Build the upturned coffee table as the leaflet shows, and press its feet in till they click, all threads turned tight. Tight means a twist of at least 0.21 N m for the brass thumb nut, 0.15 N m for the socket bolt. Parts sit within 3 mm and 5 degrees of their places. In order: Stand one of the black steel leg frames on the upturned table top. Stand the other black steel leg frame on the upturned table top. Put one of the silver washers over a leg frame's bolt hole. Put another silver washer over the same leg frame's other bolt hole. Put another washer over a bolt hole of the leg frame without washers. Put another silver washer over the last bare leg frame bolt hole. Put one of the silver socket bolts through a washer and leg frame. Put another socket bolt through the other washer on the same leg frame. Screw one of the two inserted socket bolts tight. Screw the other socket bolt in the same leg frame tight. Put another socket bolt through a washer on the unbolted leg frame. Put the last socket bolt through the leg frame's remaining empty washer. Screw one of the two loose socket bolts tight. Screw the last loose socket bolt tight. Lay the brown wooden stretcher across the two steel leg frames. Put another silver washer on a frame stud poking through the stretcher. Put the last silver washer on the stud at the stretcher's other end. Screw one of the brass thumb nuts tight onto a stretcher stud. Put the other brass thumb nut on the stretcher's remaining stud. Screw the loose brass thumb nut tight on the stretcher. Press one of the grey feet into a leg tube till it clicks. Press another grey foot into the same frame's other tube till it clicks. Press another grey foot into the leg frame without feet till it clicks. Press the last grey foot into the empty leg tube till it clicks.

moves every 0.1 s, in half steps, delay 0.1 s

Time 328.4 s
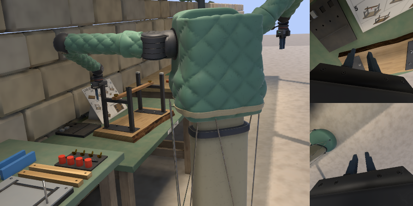C515 R717558799500600500569500573023e715438689 L391631801500600500586500551036e373518689

L405552472501474501500
L405552469500474500500e498530496
L406550471500474500500e501528501
L408546475501474501500e503532508
L405550472500472503500e504538507
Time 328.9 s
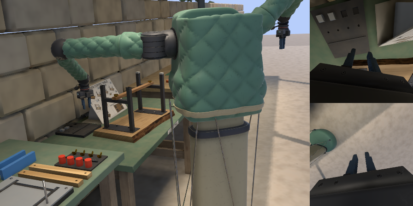C515 R717558798500600500569500573023e715437689 L364646793500600500570500572036e370527683

L406546474500470500500e507536513
L405550472500470500500
L406550474501470501500
L407552472501470501500
L422544478501472501500
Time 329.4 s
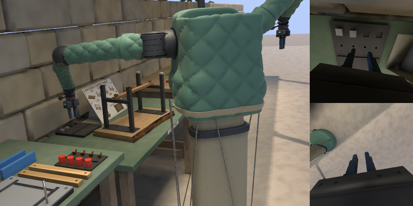C515 R717558798500600500569500573023e715437689 L339660786500600500548500588036e371537683

L442538483500480500500e519542532
L466524489500488500500e518528531
L486508495
hold
hold
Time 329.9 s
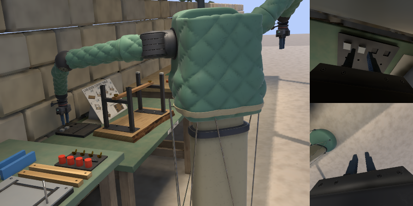C515 R716558799500600500569500573023e715437689 L330667784501600500538500592036e373542686

hold
hold
L501498499
hold
L501496499
hold
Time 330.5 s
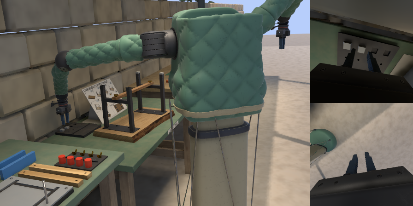C515 R716558799500600500569500573023e715437689 L330667784500600500538500592036e373542686

hold
hold
L503512497
L504528498
L504534498
L503528497
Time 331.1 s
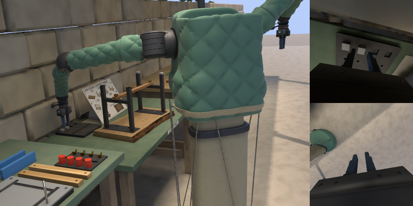C515 R717558798500600500569500573023e715437689 L331672784501600500538500592036e374546688

L500518497
L500512497
hold
hold
hold
L501498499501502501464
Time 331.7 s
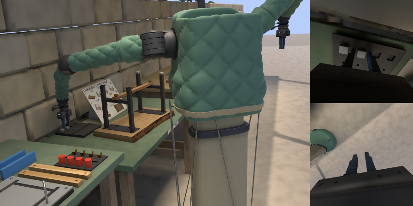C515 R717558798500600500569500573023e715437689 L331675784501600500538500592036e375548689

hold
L500496497500500500500
L501496496
hold
hold
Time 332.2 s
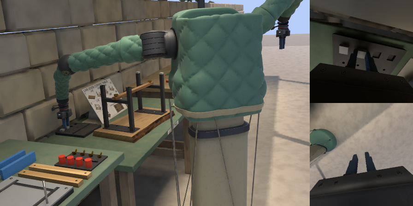C515 R717558798500600500569500573023e715437689 L331675784500600500539500592024e375548688

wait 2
L501480499
L504462496
L515448487500506500500e488466489
L531442474500512500500
L547432465500520500500
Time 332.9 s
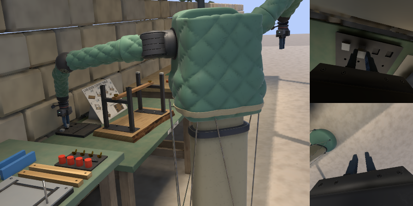C515 R716558799500600500569500573023e715437689 L333668782500600500542500591024e371540682

L560426455499524499500
L568424452499528499500
L571424452499530499500
L570424453499532499500e482482430
L567424456499534499500e486482434
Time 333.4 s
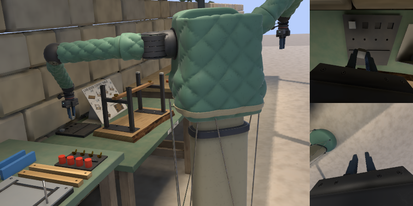C515 R717558798500600500569500573023e715437689 L349649771500600500562500578024e364528661

L570424456499536499500
L570422459500536500500
L571424457500536500500
L573424459499536499500
L576424462499536499500
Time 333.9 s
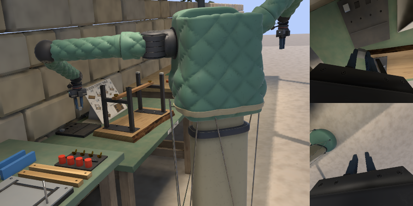C515 R716558798500600500569500573023e715437690 L367629760499600500584500555024e361524642

L576426464499536499500
L577430463499536499500
L580430466499538499500
L583434466499538499500
L584436467501536499500
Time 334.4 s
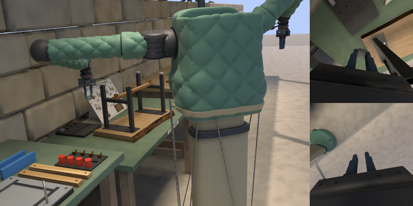C515 R717558798500600500569500573023e715437690 L388611751499600500597501524024e361522632

L587440470501536499500
Re499504510 L591444471499536499500e500486508
L596448473499536499500e502482521
L596454475500534500500
L597458477500532500500
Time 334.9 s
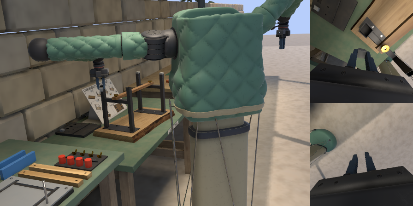C515 R717559798500600500569500573023e715438690 L412596744500600501600500491024e361519631

L600462477499532499500
L603468479499532499500
L606472479499532499500e504474565
L603478482500530500500
L596486484500526500500
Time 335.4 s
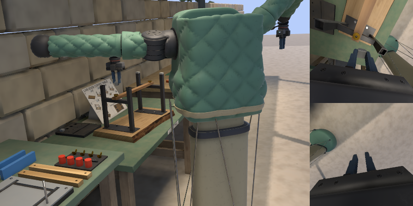C515 R717558798500600500569500573023e715438690 L437589740500600500594500465024e361516640

L575498489499520499500
L549506492500514497500
L520506494
hold
hold
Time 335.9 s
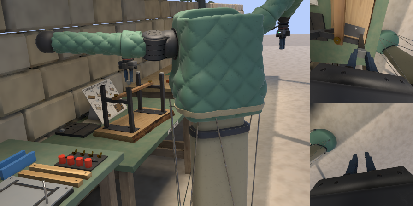C515 R717559799500600500569500573023e715437689 L454588737500600500587500450024e363513652

hold
hold
hold
L499500499
hold
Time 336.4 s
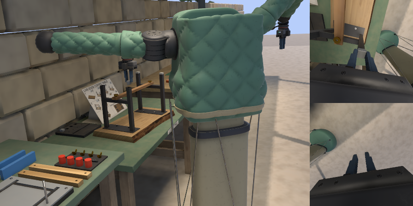C515 R717559799500600500569500573023e715438690 L453588738500600500587500451024e363513652

hold
hold
hold
hold
hold
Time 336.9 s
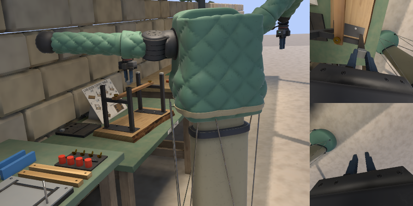C515 R717559799500600500569500573023e715438689 L453588738500600500587500451024e363513652

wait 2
L493504490
L490510485
L491514486
L496512493
L498510496
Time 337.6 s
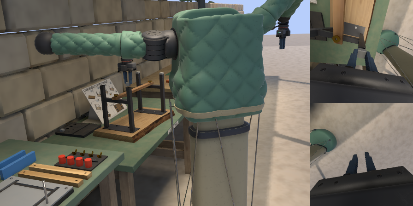C515 R717558798500600500569500573023e715438689 L452591736500600500587500451024e362515649

L499510499
L499510499
L500510497
L498510496
L497512497
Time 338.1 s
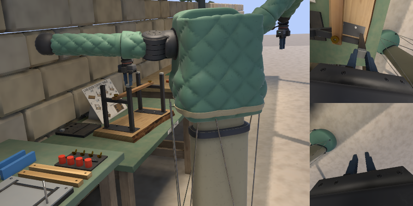C515 R717559799500600500569500573023e715438690 L452594736500600500587500451024e362516650

L499506499
hold
hold
L497508497
L497514497e502496510
L497520497
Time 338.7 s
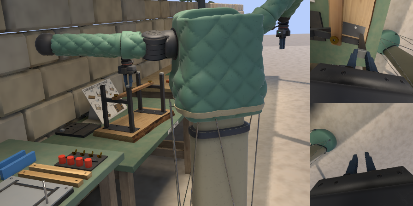C515 R717559798500600500569500573023e715438690 L452595736500600500587500451024e362516650

L497526497
L499526499
L499524499
L499516499500500500500
L497506497
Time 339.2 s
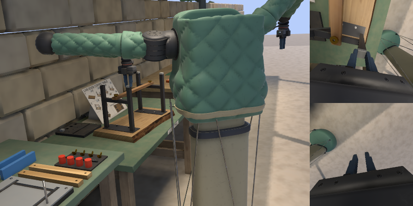C515 R717559798500600500569500573023e715438690 L452595736500600500587500451024e362515651

L497500497
L499494499
hold
hold
hold
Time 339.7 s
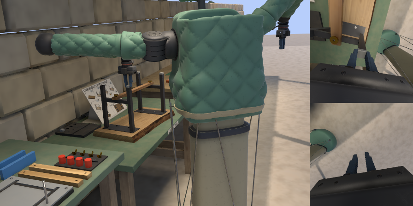C515 R717558799500600500569500573023e715438689 L452595736500600500587500451024e362516650

hold
L499494499500500500512
hold
hold
hold
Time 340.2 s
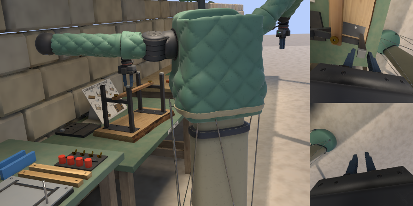C515 R717559799500600500569500573023e715438689 L452595736500600500587500451036e362515650

L498496496
L497482497
L491470497500498500500
L470474502500490500500
L444486507500482500500
L414496512500474500500e493508449
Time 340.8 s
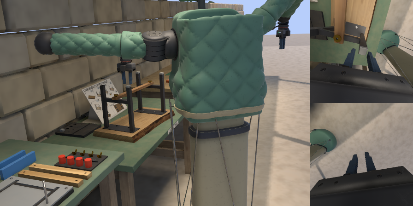C515 R717559799500600500569500573023e715438689 L448590736500600500589500455036e362516645

L394504515500468500500e495510445
L387512517500464500500e496512449
L387518517501464501500
L390520519501464501500
L393524519500462500500
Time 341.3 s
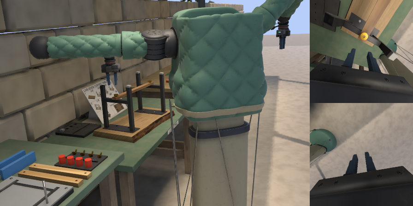C515 R717558798500600500569500573023e715437690 L420593741500600500599500484036e361520630

L396530519500462500500
L397536521501462501500
L399544522501464501500
L404548525501464501500
Re499504510 L407556525500462503500e499498530
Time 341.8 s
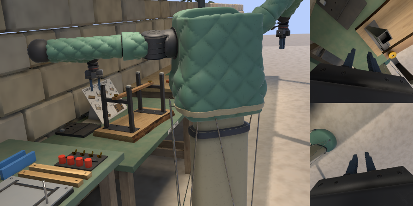C515 R717558798500600500569500573023e715437690 L393603747501600500598499518036e361522627

L413562524500464503500e499498538
L414566526501464501500e499502541
L418570524500464500500e500506550
L423572526501466501500e500506555
L423576526501466501500e503508561
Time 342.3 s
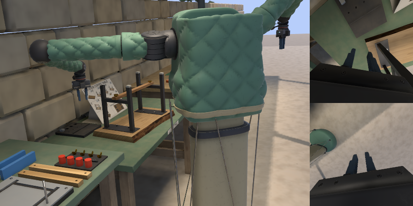C515 R717558798500600500569500573023e715437690 L370621754500600499587500550036e361523636

L426574526501466501500
L427574527501466501500
L424574527501466501500
L424572527500468500500
L423570529500468500500e514528580
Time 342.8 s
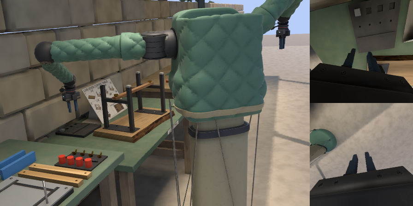C515 R716558798500600500569500573023e715437690 L349642761500600500567500574036e362528652

L423570529501468501500e517530586
L424572527501468501500
L427570527501470501500
L441562521501476501500
L461548515501484501500
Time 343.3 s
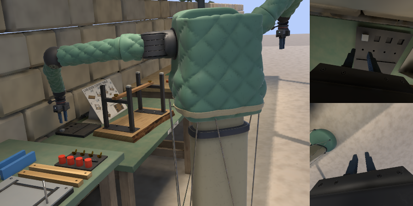C515 R716558799500600500569500573023e715437689 L330660768501600500546500589036e366536667

L482524505
L496504502
hold
hold
R501498499
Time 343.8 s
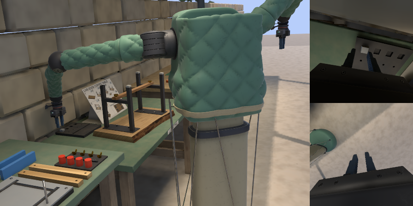C515 R716558798500600500569500573023e715437689 L324667770500600500539500592036e368541673

hold
L503498500
hold
hold
L503494497
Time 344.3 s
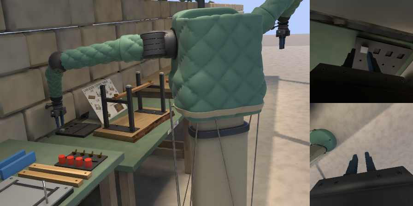C515 R716558799500600500569500573023e715437689 L325667770500600500539500592036e368541673

hold
hold
hold
hold
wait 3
L507492498
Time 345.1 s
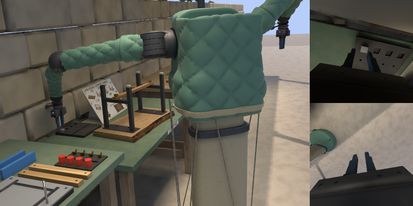C515 R716558798500600500569500573023e715437689 L325667770500600500539500592036e368541673

L513488498
L511488503
L503492506500498500500
L499500510
L495506509
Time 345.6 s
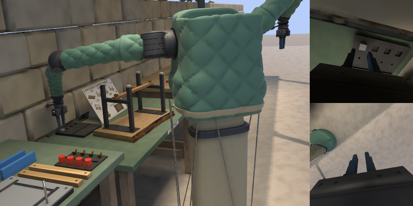C515 R716558798500600500569500573023e715437689 L326665772500600500538500592036e368541674

L496506504
L499500501
hold
hold
hold
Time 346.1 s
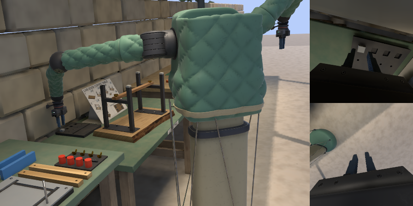C515 R716558798500600500569500573023e715437689 L325667773500600500538500592036e369542675

hold
L501512499e510512527
L501526499
L501532499
L500528497
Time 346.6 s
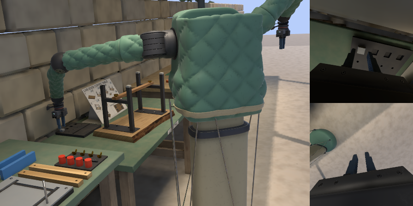C515 R717558798500600500569500573023e715437689 L325670773500600500538500592036e370543677

L501520499
L501510499
hold
hold
hold
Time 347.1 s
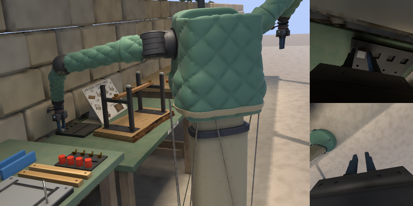C515 R716558798500600500569500573023e715437689 L325675773500600500538500592036e371547679

hold
hold
hold
hold
L500496497500500500464
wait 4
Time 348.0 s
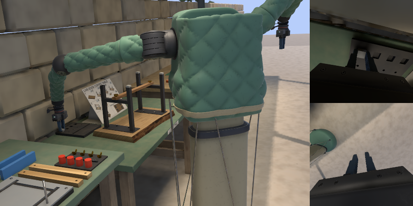C515 R716558798500600500569500573023e715437689 L325675773500600500538500592024e371547679

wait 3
L503480497
L506462497500502500500
L518448493500510500500
L535442489500518500500e487464482
L553432485500526500500e484456468
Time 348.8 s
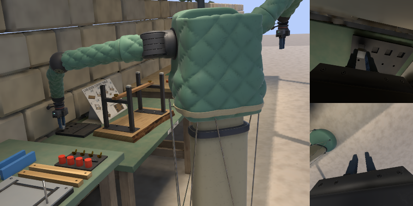C515 R716558798500600500569500573023e715437689 L329666771500600500545500590024e368540673

L569422483500534500500e482456461
L573420481500538500500e485458455
L575420483499538499500
L576420484499538499500
L575420486500538500500
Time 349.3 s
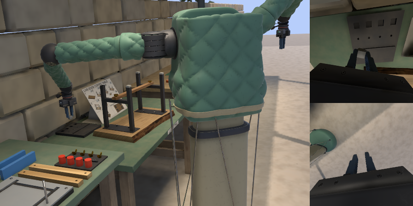C515 R717558798500600500569500573023e715437689 L348646767499600500571500570024e363528658

L572418489500538500500
L571418490499538499500e495476479
L573414493499540499500e500476483
L571412496500538500500e500476486
L571408499500538500500
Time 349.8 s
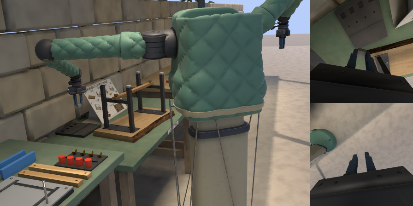C515 R716558798500600500569500573023e715437690 L365626766499600501590500544024e362523649

L569408500500538500500
L567410503499538499500
L564414503499538499500
L565414504501538499500e502478510
L561424500501536499500e503476517
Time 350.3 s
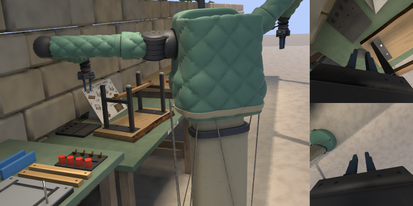C515 R717558799500600500569500573023e715437690 L384601767500600501600500507024e361517644

L559432499500538500500
L558442497500538500500
L555452495499538499500
L552466489499538499500
L551478485499538501500
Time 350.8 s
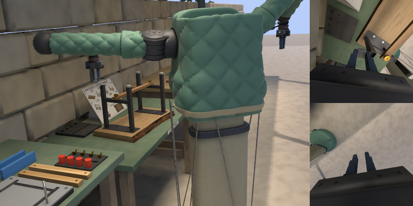C515 R717558798500600500569500573023e715437690 L398588767500600501597500476024e362514645

L548490482499536501500
L538502484499530499500
L525512488499520499500
L513510493500510500500
L504504496
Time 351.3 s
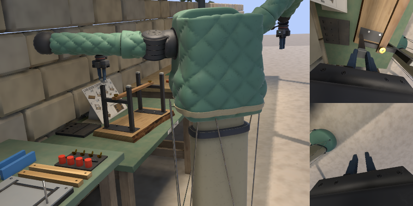C515 R717558798500600500569500573023e715437690 L408588763500600500587500451024e362514647

hold
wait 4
L497498497
hold
hold
L500498497
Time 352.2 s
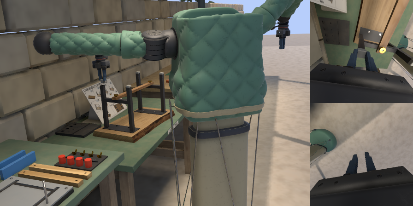C515 R717558798500600500569500573023e715437690 L408588763500600500587500451024e362514646

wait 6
L496504490
L493510485
L493512487e500496500
L496512493
L498510496
L500508497
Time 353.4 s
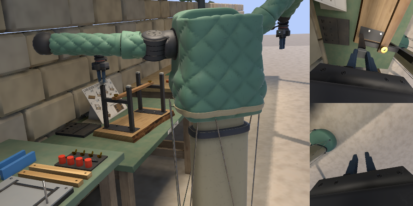C515 R717558798500600500569500573023e715438689 L406591761500600500587500451024e362515645

L501508499
L500510497
L500510497
L500508497
L500504497
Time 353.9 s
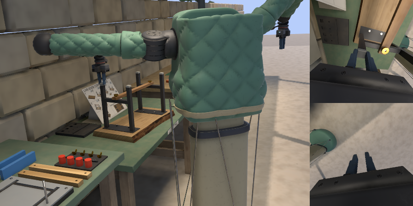C515 R717558798500600500569500573023e715437689 L407595761500600500587500451024e362515645

hold
hold
L499508499
L499514499
L500520497
L500526497
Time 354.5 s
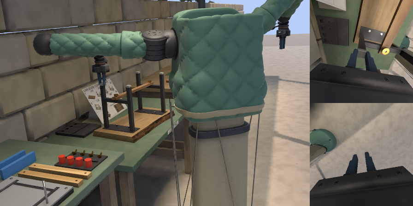C515 R717558798500600500569500573023e715437690 L407595761499600500587501451024e362515646

hold
L500524497
L500516497
L500506497
L500500497
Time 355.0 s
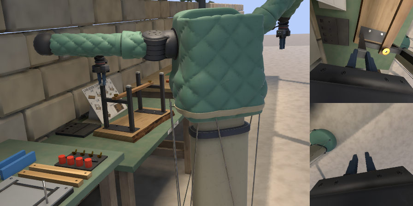C515 R717559798500600500569500573023e715438690 L407595761499600500587501451024e362515646

L500494497
hold
hold
hold
hold
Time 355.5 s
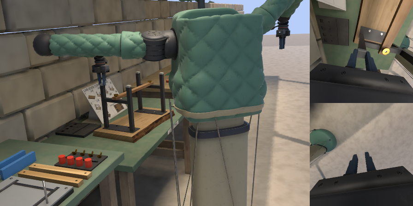C515 R717558798500600500569500573023e715438689 L407595761499600500587500451024e362516645

L500494497500500500512
hold
hold
L500494497
L500494497
L500482497
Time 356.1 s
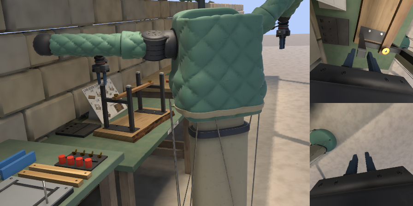C515 R717558798500600500569500573023e715437689 L407594761499600500587501451036e362516645

L497466492
L494452469
L489446442
L483444420
L480446403
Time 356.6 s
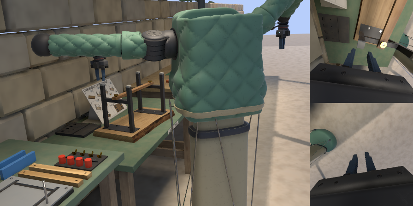C515 R717559799500600500569500573023e715437689 L405584753499600500587501451036e361517632

L475450402
L472452402
L470450402
L470450402
L472452402
